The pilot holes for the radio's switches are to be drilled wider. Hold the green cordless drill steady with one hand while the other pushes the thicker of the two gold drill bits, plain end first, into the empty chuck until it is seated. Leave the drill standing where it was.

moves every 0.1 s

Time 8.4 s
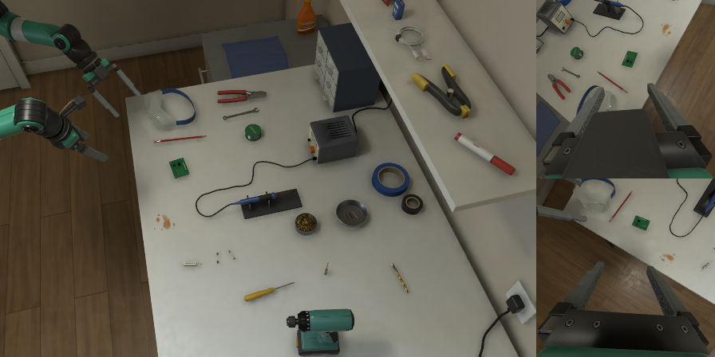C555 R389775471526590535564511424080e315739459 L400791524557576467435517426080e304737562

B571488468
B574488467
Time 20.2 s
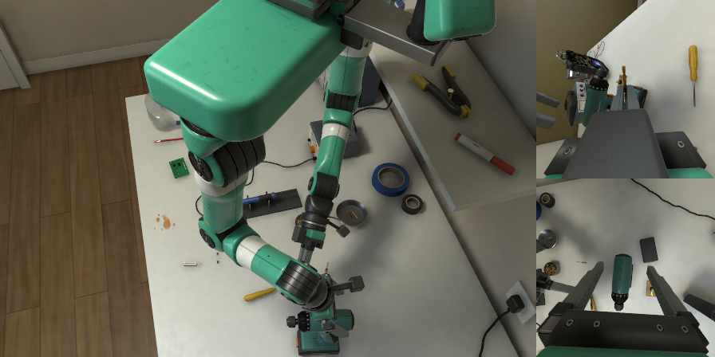C555 R542775356542590512504511401080e479739389 L516798380471553420469574560005e549737483

L428493478493523494500
L433495471494519494500
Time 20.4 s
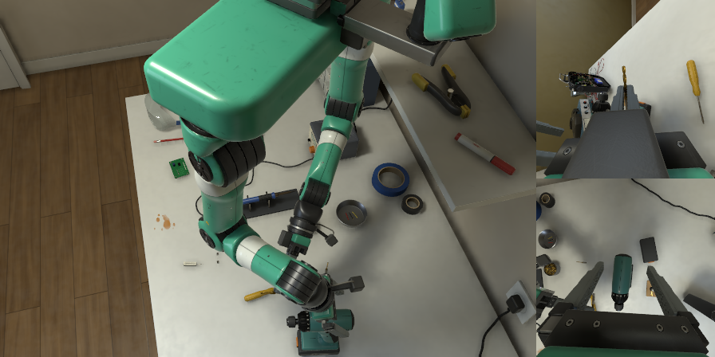C555 R542775356542590512504511401080e479739389 L505797376463551422479577560005e549738477

L444496463495514491500
L456497458496509488500
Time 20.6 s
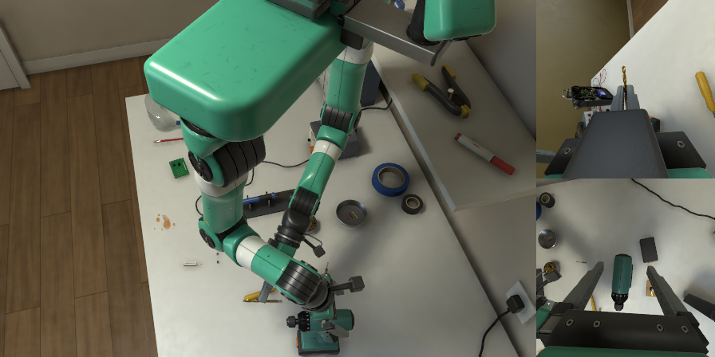C555 R542775356542590512504511401080e479739389 L496796370459550424487580559005e547739469

L472496459497504487500
L486496463498499489500
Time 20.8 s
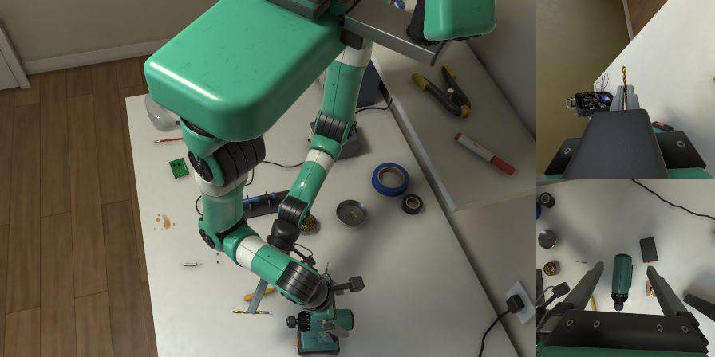C555 R542775356542590511504511401080e479739389 L491796363461552424495581558005e543739461

L496496470498497492500
L502496477499496495500
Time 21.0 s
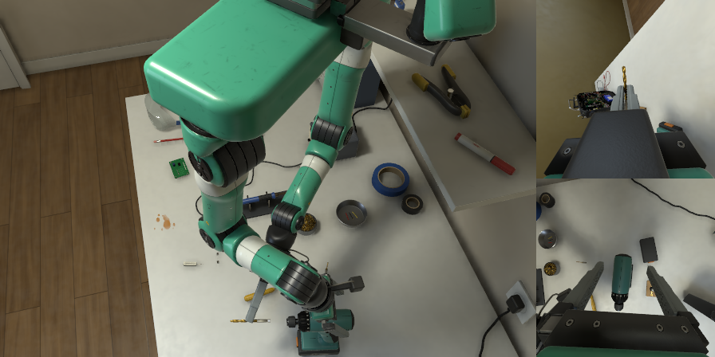C555 R542775356542590512504511401080e479739389 L491795358465553423497582557005e540739456

L502497486499497497500
hold
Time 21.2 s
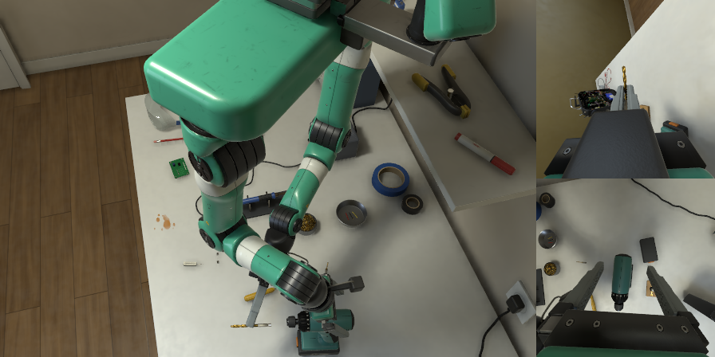C555 R542775356542590512504511401080e479739389 L491795356467553422498582557005e539739454

hold
hold
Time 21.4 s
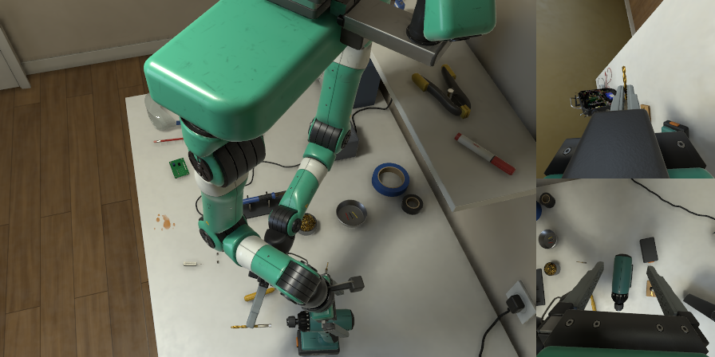C555 R542775356542590512504511401080e479739389 L491795356468553422498582557005e539739454

hold
R499509502501500501500 L502500501502499500500
R497520503503500503500 L504501501503499500500
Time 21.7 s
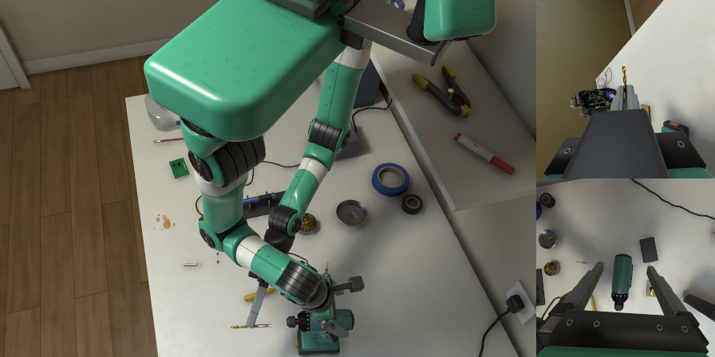C555 R542775356542590512504511401080e479739389 L491795356468553422497582557005e539739454

R497535506504500505500 L508501503505499500500
R498544507505500505500 L510501504506500500500
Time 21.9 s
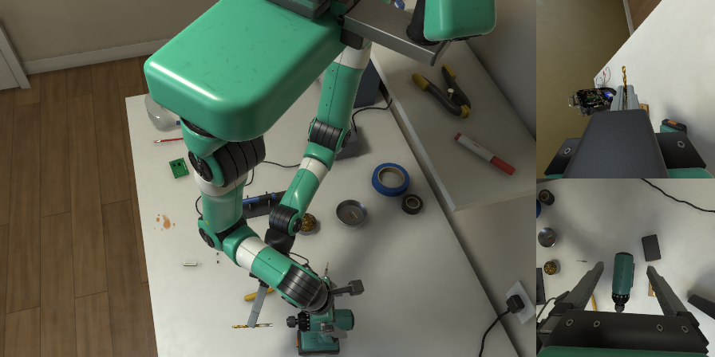C555 R542780356539591514504513401080e478739390 L492795356469555423497581559005e539739454

R501544507504500504500 L511499503
R504538507 L510498502
